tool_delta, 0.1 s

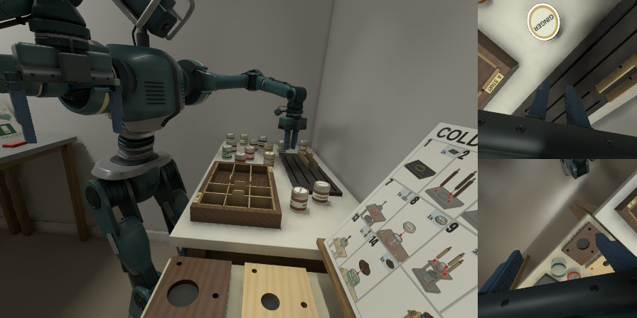R -260 84 362, -1 100 0, 65 0 76, 110. L 226 233 898, 0 100 -1, 89 1 46, 24. Base. Camera 347, 2 32 95, 100 -5 0

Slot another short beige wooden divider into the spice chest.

R500500500 L521549499500501520500
